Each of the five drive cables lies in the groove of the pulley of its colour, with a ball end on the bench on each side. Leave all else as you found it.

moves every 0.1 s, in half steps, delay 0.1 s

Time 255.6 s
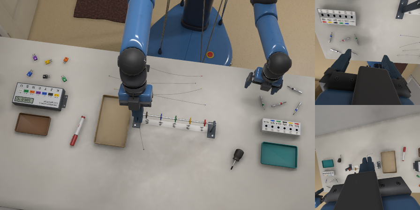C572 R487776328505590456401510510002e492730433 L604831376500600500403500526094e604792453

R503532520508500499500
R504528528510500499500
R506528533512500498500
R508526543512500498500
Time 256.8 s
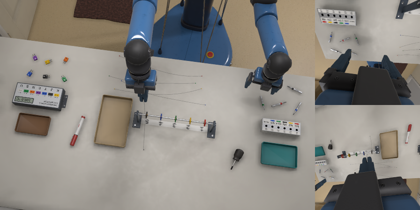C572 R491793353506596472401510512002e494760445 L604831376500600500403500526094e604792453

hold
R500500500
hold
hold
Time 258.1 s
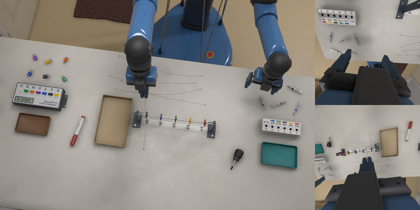C572 R491794355507596473401510511002e494762447 L604831376500600500403500526094e604792453

R500504512
R501504506
hold
hold
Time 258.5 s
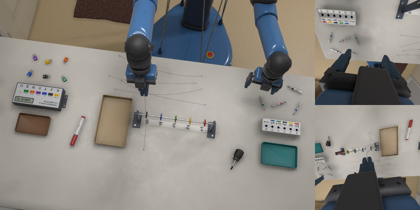C572 R491795357507596473401510511002e494764448 L604831376500600500403500526094e604792453

hold
R501500504
R499502508
R500504512498500500500
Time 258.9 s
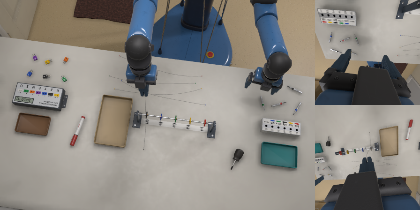C572 R491795357507596473401510511002e494764448 L604831376500600500403500526094e604792453

R502506514
R503510520
R503512522498500500500
R505516526
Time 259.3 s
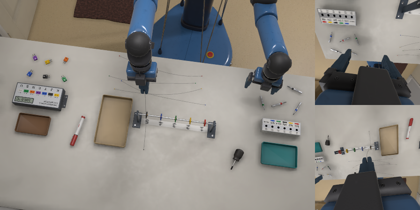C572 R492796361507596473401510511002e494768451 L604831376500600500403500526094e604792453

R506518530498500500500
R507522535496500501500
R507528537496500501500
R509534539496500501500
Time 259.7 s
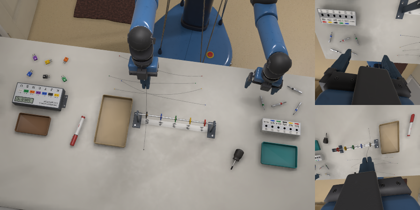C572 R493801367506595470401510511002e495776458 L604831376500600500403500526094e604792453

R509538541
R510546545
R510552545
R510562549
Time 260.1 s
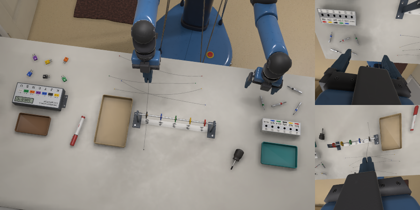C572 R495810377506595468401510510002e497784469 L604831376500600500403500526094e604792453

R509570553
R506576548504502501500
R505580538506502503500
R503584524506502503500
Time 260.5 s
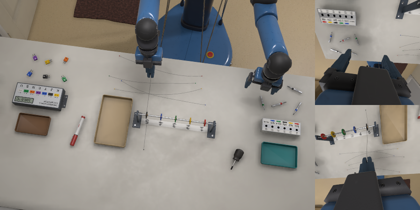C572 R497825387505595470401509511002e498792482 L604831376500600500403500526094e604792453

R502586512508502503500
R500584500511500505500
R499582492511500505500
R498582482509502505500
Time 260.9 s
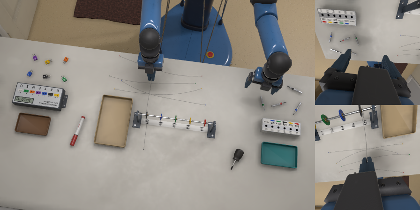C572 R497844390502597476401505513002e499793484 L604831376500600500403500526094e604792454

R496580472507502505500
R496576466
R495572464500500502500
R494562467499500504500
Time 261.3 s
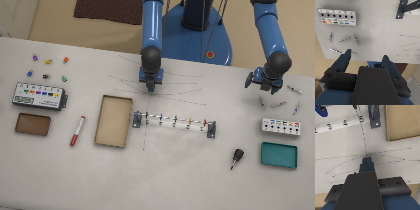C572 R497863385499598482401502514002e499788473 L604831376500600500403500526094e604792454

R494548470494500503500
R497532478492500501500
R498520488490502501510
hold
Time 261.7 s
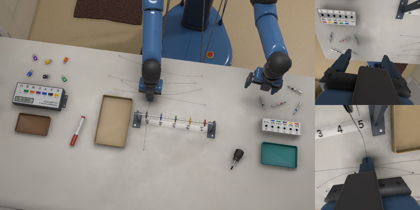C572 R495874379497598479401500514002e499778461 L604831376500600500403500526094e604792454

R500502500
hold
hold
hold
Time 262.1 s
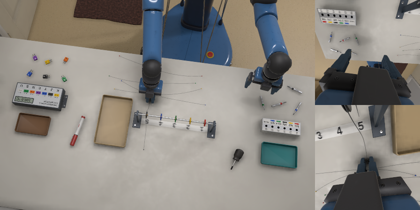C572 R495875378497597477401500514012e499778461 L604831376500600500403500526094e604792454

hold
hold
hold
R500468500 L500500500500500500460
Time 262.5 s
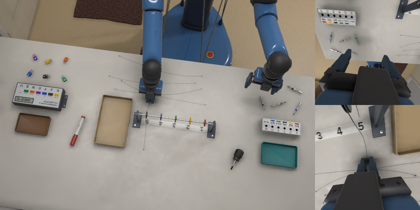C572 R495876378497597477401500514012e499778461 L604831376500600500403500526094e604792453

R498434500 L500500500500500500460
R493408505 L498500500500502500460
R487390508 L494500501500504500460
R473386513502500500500 L486504502500508500460
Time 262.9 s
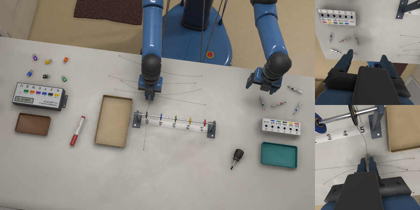C572 R495863378497597476401500514012e499785469 L604831376500600500404500526077e604792453

R458394519 L480510501500514500460
R443416525504500499500 L473518497500522500464
R429438531506500499500 L469522498500526500500
R420464536508500499500 L464524499500530500500
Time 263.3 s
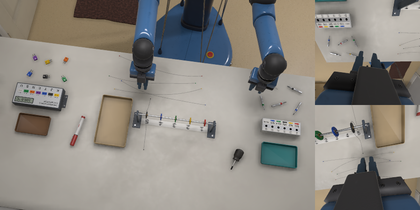C572 R486840382497597477401500514012e496788475 L600834376500600500407500537019e603792454

R411482542508500499500 L459526497500536500500
R403490545506500499500 L455530498498540500500
R397494547506500501500 L453532498498542500500
R394496552508500501500 L451534498500544500500
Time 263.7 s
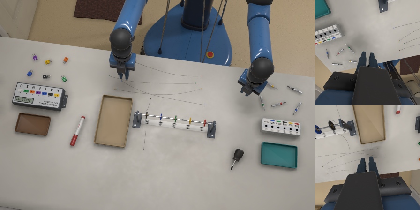C572 R467835391498598482401501514012e489789478 L591840375500600500420500560012e600792454

R392498552508500499500 L449536496500544500500
R389500550508500499500 L449536496500546502500
R390502552508500499500 L449536496500546502500
R391504550508500501500 L449536498500546500500
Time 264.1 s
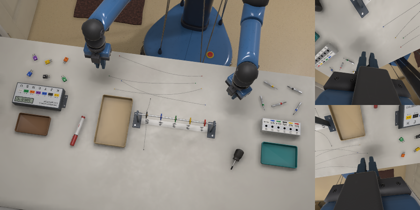C572 R443834403499599488401501514012e479789480 L580848374500600500446500584012e596791452

R393508550508500501500 L449536498498544500500
R397508549508500499500 L453534498498542500500
R403508547508500499500 L457532497500540500500
R411508542506500501500 L459528497500538500500
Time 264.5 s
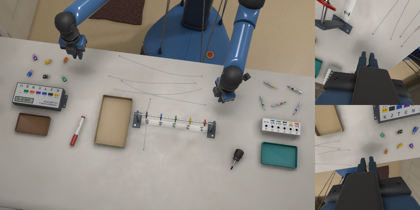C572 R419836414500600494401501514012e468785480 L568856374500600500478500597012e591789450

R420508538506500501500 L462526499500534502500
R432508533 L468524500500530502500
R441506528504500501500 L473520497498526500500
R456504522 L480514499498518500500
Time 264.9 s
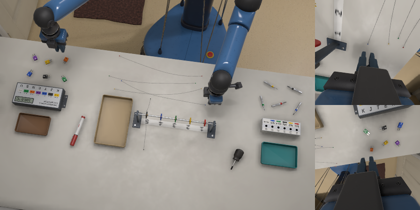C572 R401838422500600498401501514012e458779480 L560863373500600501504499600012e587786446

R470502516502502500500 L488508500500512500500
R483502508 L494506501500508500500
hold
R500498500
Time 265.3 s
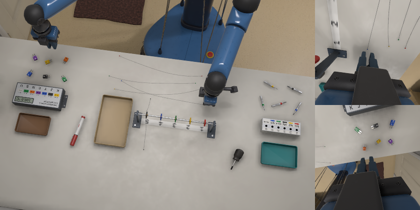C572 R393839426500600500401500514012e453775479 L557865373500600500515500599012e585784444

L500498500
hold
hold
L500514500
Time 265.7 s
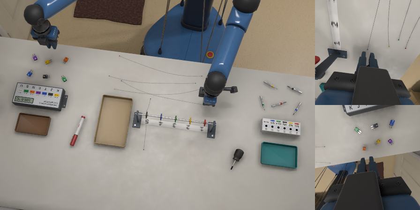C572 R393839426500600500401500514012e453775479 L557865373500600500516500599012e585784444

L500530500
L500536500
L500536500
L500530500
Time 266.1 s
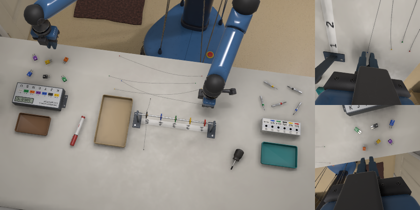C572 R393839426500600500401500514012e453775479 L556872373500600500516500599012e584782442

L500522502
L500512500
L500506500
hold
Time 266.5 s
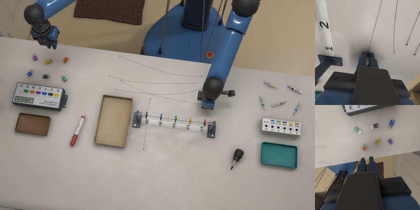C572 R393839426500600500401500514012e453775479 L556876373500600500515500599012e582779438

hold
L500498502500500500497
hold
hold
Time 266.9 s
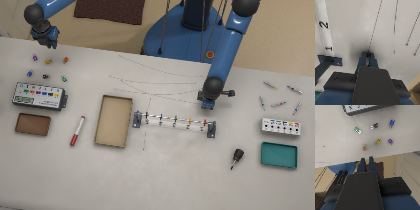C572 R393839426500600500401500514012e453775479 L556876373500600500515500599012e582779438

hold
hold
hold
L502500500500500500497
hold
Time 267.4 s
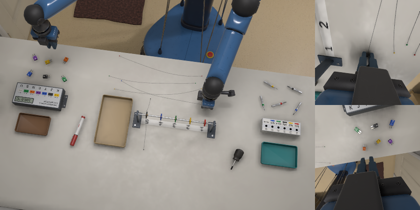C572 R393839426500600500401500514012e453775479 L556876373500600500516500599005e583779438

L500500500500500500497
hold
hold
L500498500
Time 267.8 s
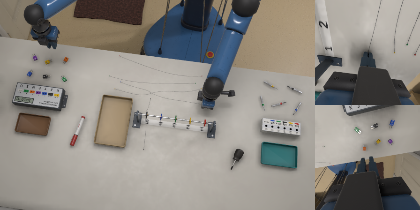C572 R393839426500600500401500514012e453775479 L557877373500600500516500599002e582779438

hold
L500500500500500500507
hold
hold
hold
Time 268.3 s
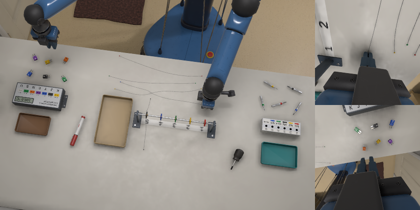C572 R393839426500600500401500514012e453775479 L556876373500600500516500599002e582779438

hold
hold
L500490500498500500500
L496476502494500501500
L487458506492498501500
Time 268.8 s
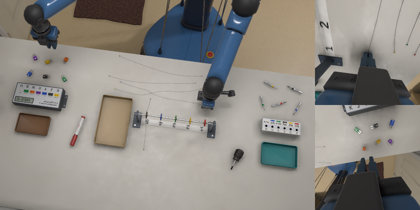C572 R393839426500600500401500514012e453775479 L556876373500600499515501599003e583780439

L475438511490496501500
L458416517488492504500
L441404524488488504500
L423400528486484504500
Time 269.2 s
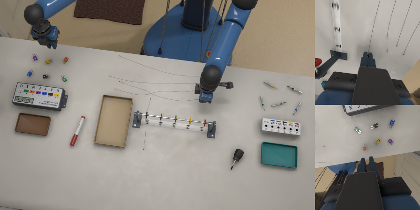C572 R393839426500600500401500514012e453775479 L551862375499600491512509599003e585788451

L412398533486480504500
L406398536487478506500
L404398536485476508500
L402398537485472510500
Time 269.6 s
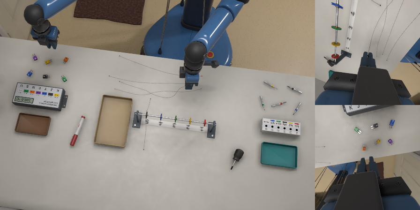C572 R393839426500600500401500514012e453775479 L532839382497598480498520598003e580791459

L402396537485470510500
L402396537483468512500
L402398539484468514500
L402398539486468516500
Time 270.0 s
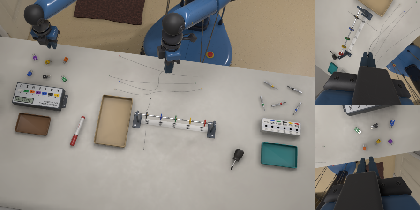C572 R393839426500600500401500514012e453775479 L510816390496594467473531591003e569787461

L402398539486468518500
L406398536486468520500
L411398531488466520500
L426398520489468522500
